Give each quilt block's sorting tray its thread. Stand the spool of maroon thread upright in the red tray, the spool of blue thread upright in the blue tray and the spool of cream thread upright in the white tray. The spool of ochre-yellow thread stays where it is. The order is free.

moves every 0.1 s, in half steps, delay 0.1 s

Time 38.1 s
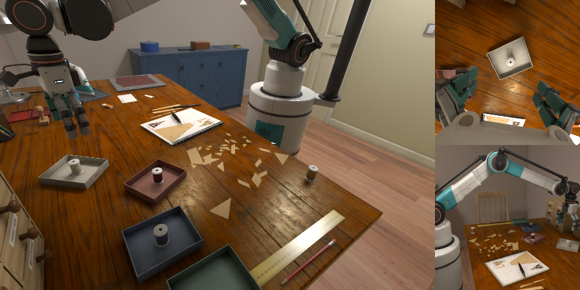C533 R406567377499600500429500570120e504465439

R512484508
hold
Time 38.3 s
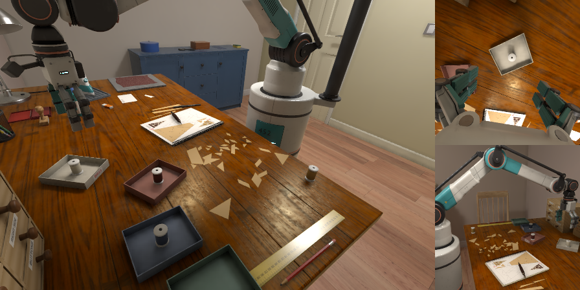C533 R408565378499600500429500570120e505463440

hold
hold
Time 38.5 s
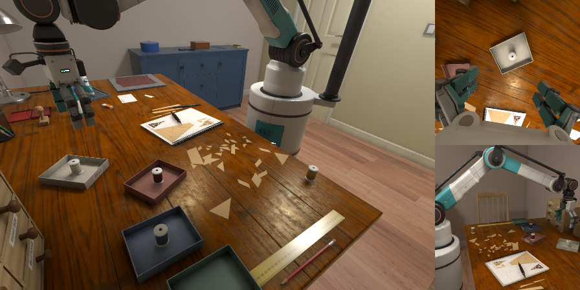C533 R408564378500600500429500570120e505463440

hold
hold
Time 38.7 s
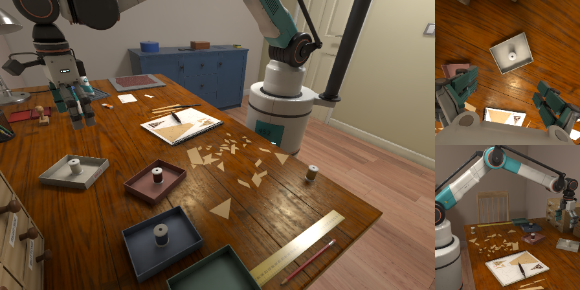C533 R408564378500600500429500570120e505463440

hold
hold
